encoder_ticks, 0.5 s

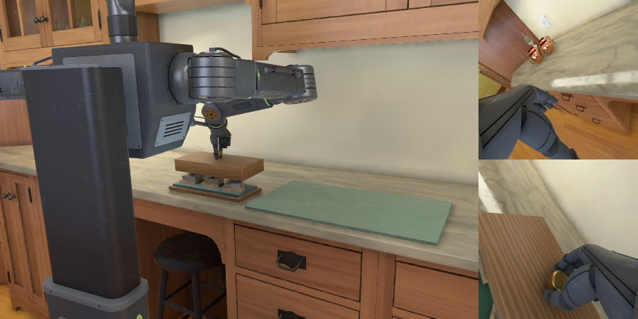R joints 86 23 -102 109 44 -67 79, 497 24 121, 1 0 -100, 94 34 1, 17, tips 14 24 104, 20 55 105, 6 53 105, -8 36 47, -18 35 42. L joints 90 130 -93 132 59 -64 55, 269 541 200, 0 0 -100, -71 -70 0, 81, tips 13 10 103, 18 -89 104, 3 -90 105, -11 -90 102, -24 -88 86. Torso joints 841. Base. Camera -660 -617 403, 88 42 -22, 43 -90 -3
3022,2311,885,3283,2550,1289,2942,17,14,24,104,20,55,105,6,53,105,-8,36,47,-18,35,42,3071,3524,994,3553,2717,1322,2672,81,13,10,103,18,-89,104,3,-90,105,-11,-90,102,-24,-88,86,841,0,0,2048

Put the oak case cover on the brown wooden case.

3007,2307,869,3326,2517,1263,2990,3,15,35,102,19,49,103,5,50,104,-9,36,47,-18,35,42,3071,3524,989,3553,2713,1325,2675,81,13,10,103,18,-89,104,3,-90,105,-11,-90,102,-24,-88,86,842,0,0,2048
